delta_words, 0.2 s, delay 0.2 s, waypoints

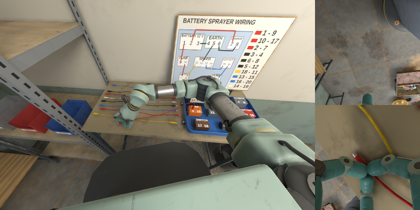R -194 520 306, -52 85 -7, 84 53 10, 2, tips 0 -9 130, 9 3 132, -8 4 132. L -410 205 50, 0 100 0, 98 0 17, 142, tips 0 82 147, 71 -41 147, -71 -41 147. Base. Head -10 50. Camera 530, 0 77 64, 100 0 0

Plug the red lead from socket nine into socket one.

R right 6 up 37 away 1 tipaway 0 close 2t500502500i494498496m506498496 L right 0 tipaway 0 B500500500
